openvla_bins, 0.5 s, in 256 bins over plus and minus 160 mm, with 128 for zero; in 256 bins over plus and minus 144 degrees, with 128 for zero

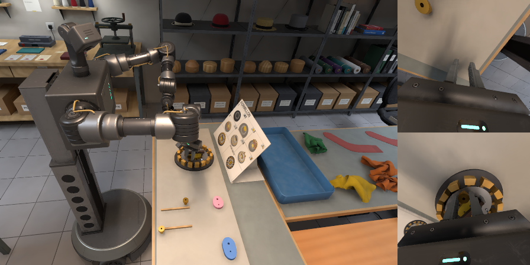R -49 130 1186, -7 79 61, -88 -34 33, 25. L -187 -22 1347, -7 79 61, -92 19 -35, 24. Base. Camera 904, 7 -79 -61

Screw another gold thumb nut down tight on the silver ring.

129 123 124 128 130 129 82 128 125 125 128 128 128 55 128 128 128
